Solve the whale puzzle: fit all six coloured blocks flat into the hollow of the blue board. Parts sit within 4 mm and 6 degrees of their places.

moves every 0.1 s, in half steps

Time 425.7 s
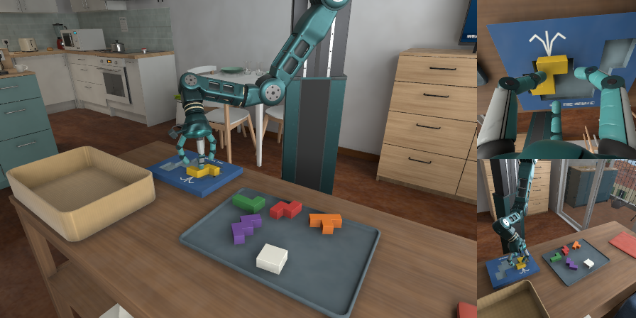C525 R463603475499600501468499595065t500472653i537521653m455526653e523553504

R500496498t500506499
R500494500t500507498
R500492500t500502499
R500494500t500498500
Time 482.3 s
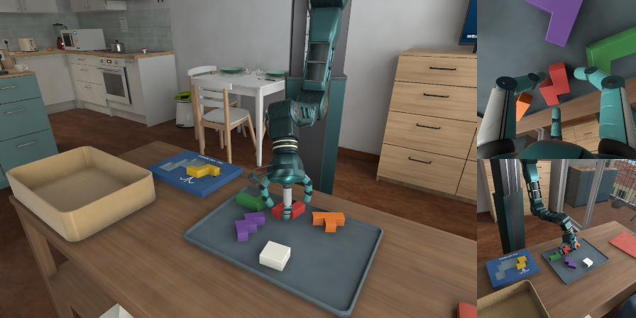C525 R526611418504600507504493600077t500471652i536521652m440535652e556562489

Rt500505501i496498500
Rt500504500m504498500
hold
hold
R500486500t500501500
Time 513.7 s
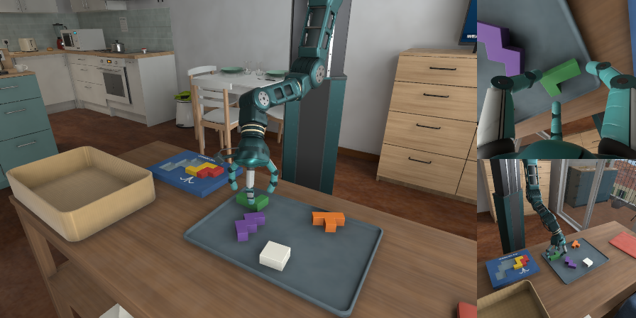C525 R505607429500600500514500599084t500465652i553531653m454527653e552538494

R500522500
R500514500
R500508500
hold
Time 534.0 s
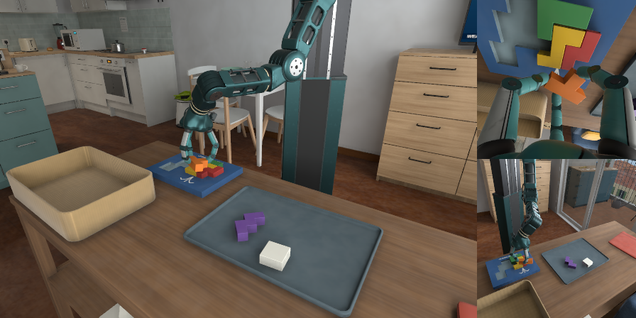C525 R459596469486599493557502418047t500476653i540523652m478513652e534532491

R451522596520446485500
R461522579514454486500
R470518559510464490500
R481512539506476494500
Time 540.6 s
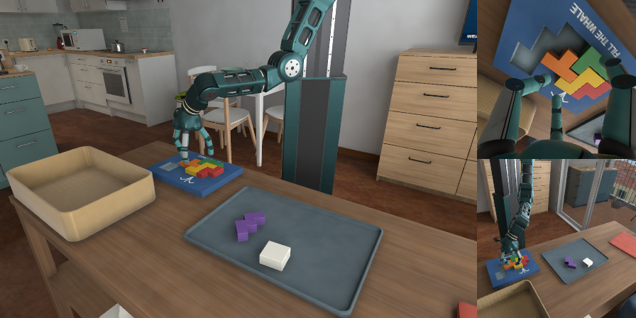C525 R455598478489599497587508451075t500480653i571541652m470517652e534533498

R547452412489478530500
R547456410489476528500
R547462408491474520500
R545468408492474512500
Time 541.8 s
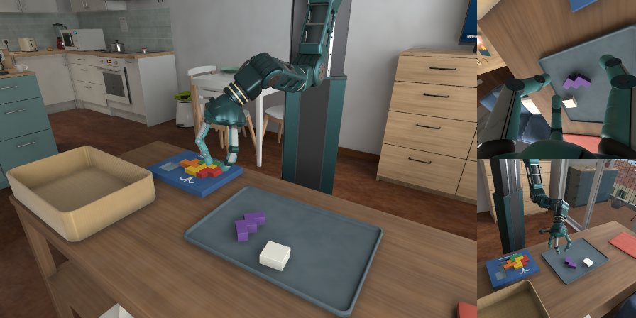C525 R485577417481596479598520503075t500480653i571541652m470517652e550535486

R543474401523476479500
R541474405529476477500
R535476421525480481500
R528482441518484487500
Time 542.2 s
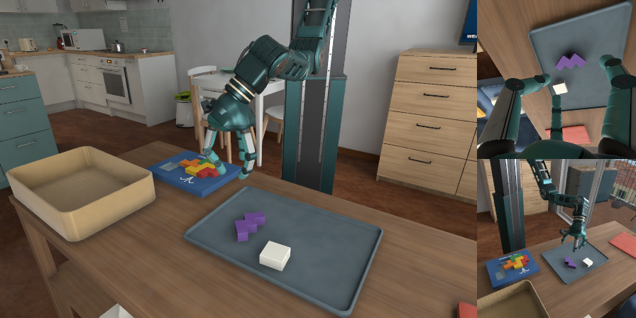C525 R493572399497600496598504521075t500480653i571541652m470517652e543522465

R519488463510490492500
R509492482504496496500
R504496494502498498500
hold
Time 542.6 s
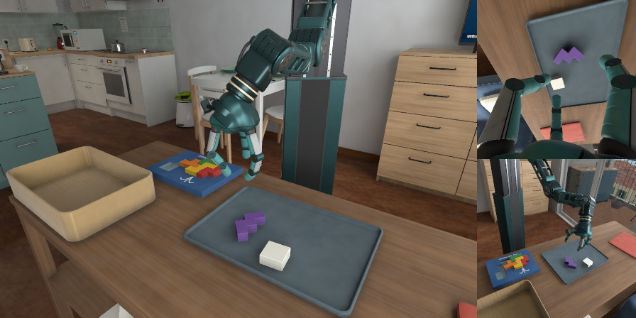C525 R495571395500600500597500525075t500480653i571541652m470517652e542516458

hold
hold
R500504500
R500514500e500514500
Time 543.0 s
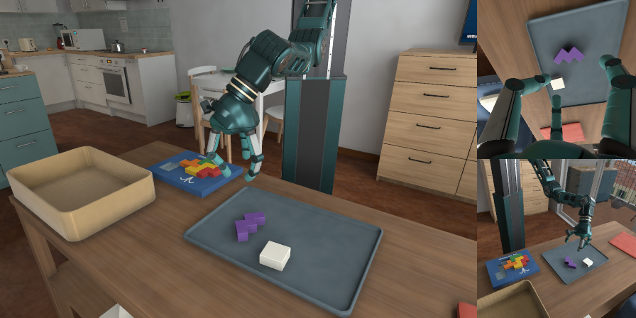C525 R495571395500600500597500525075t500480653i571541652m470517652e542516458

R500528500e500530500
R500540500e500542500
R500550498e500544500
R500554500e500544500
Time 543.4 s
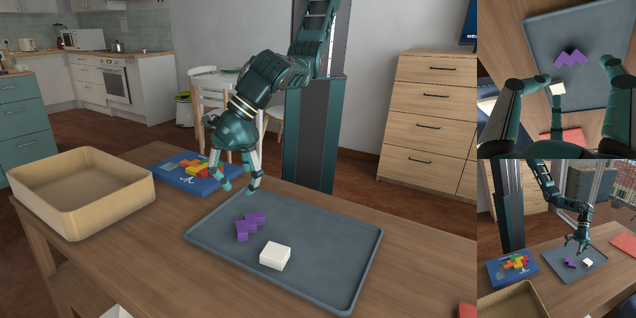C525 R495581395500600500597500525075t500480653i571541652m470517652e542524458

R500546500e500542500
R500540500e500542500
R500542500e500542500
R500542500e500542500
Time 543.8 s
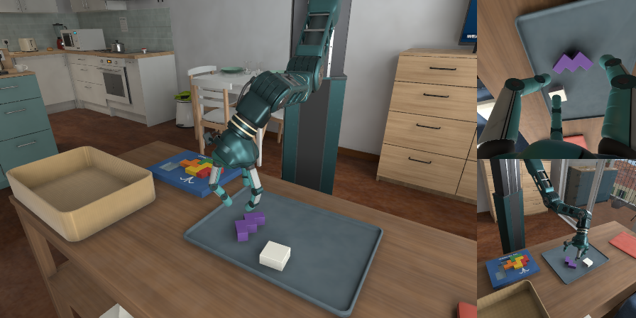C525 R495591395500600500597500525075t500480653i571541652m470517652e542533458

R500540500e500542500
R500540500e500542500
R500542500e500542500
R500538500e500544500
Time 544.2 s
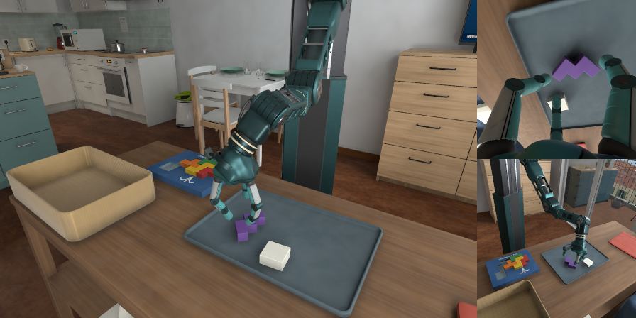C525 R495600395500600500597500525075t500480653i571541652m470517652e542542458

R500526500e500542500
R500512500
hold
hold
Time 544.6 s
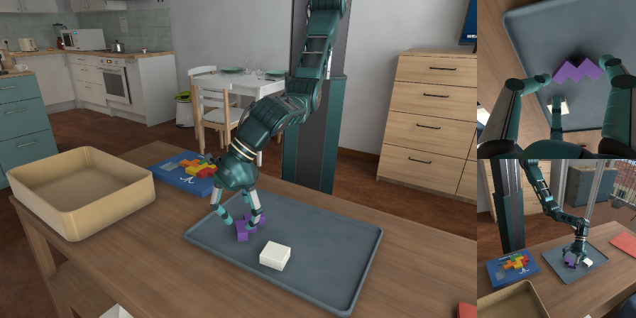C525 R495602395500600500597500525075t500480653i571541652m470517652e542548458

hold
hold
R500510502
R500520502
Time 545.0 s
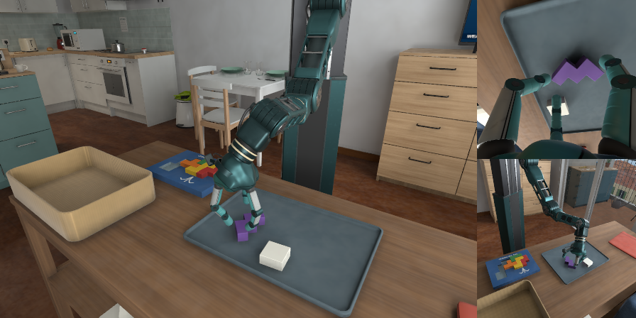C525 R495603395500600500597500525075t500480653i571541652m470517652e542548458

R500526502500502500500
R502528500
R502526500
R500522500
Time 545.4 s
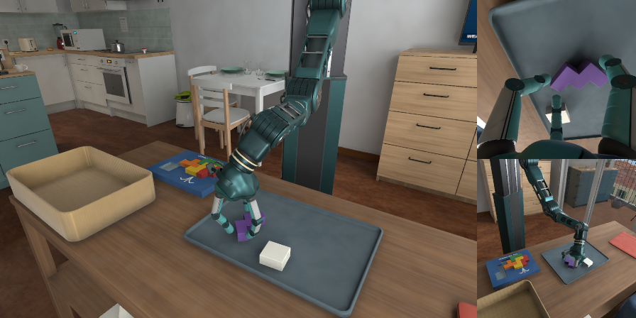C525 R496609395500600500597500524075t500480653i571541652m470517652e542548458

R500516500
R500510500
R500504500
hold
hold
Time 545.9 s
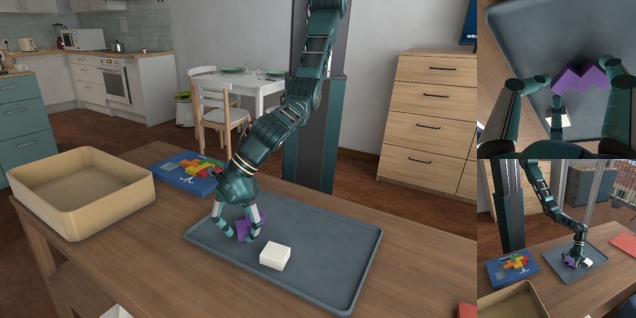C525 R495611395500600500597500524075t500480653i571541652m470517652e542548458

Rt500510500i495497500m510494500
hold
Ri495497500
Ri494497500
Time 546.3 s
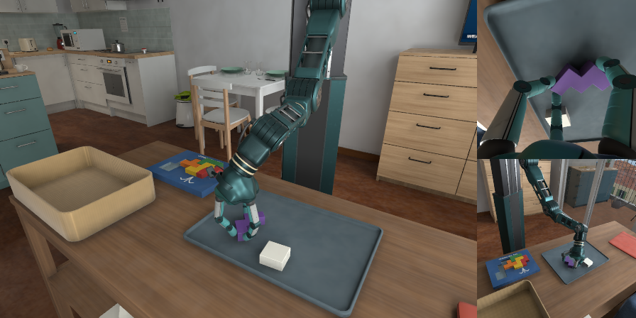C525 R495611395500600500597500524060t500489653i567539652m478513653e542548458

Rt500502499i493496500m505497499
Rt500503499i492495500m506496499
Rt500503498i490494500m508495497
Rt500504498i487492501m509495497
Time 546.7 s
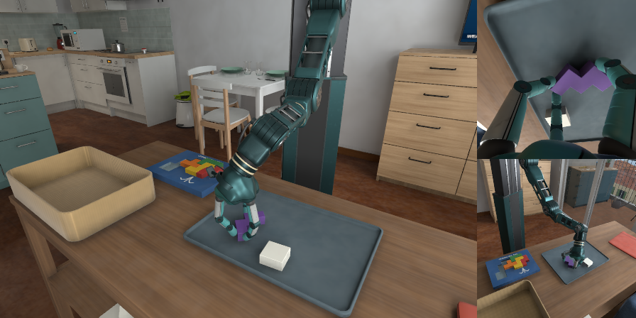C525 R495611395500600500597500524058t500489653i565538651m478513653e542548458

Ri483490502m510494495
Rt500504498i480489504m511493495
hold
hold
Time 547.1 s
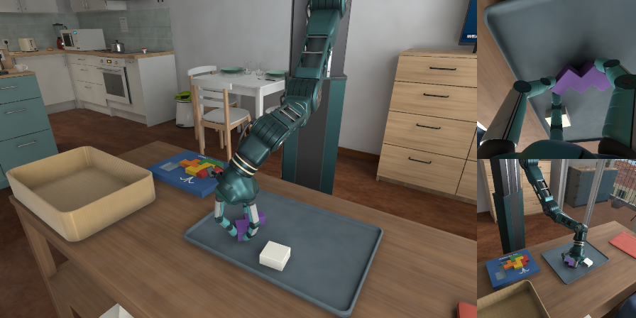C525 R495611395500600500597500524057t500490652i564537652m478513653e542548458

R500494500t500501500i496498501m502499499
R500486500i493496502m503498499
R500474500i490494502m504498498
R500464500i487492502m507496497
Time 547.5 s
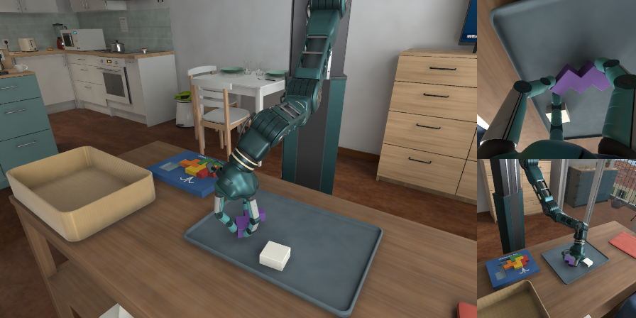C525 R495607395500600500597500524058t500489653i565537652m477513653e542548459

R500466500i484491503m509495496
R500474500t500502499i482489502m511494495
R500486500
R500494498
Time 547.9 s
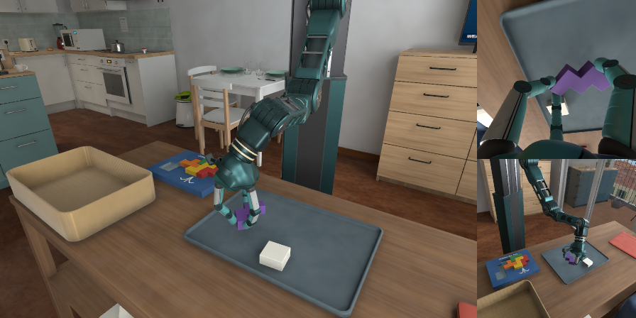C525 R495602395500600500597500524057t500489653i564537652m477513653e542548459

hold
hold
hold
R494492514496502502500
R485482531492506504500
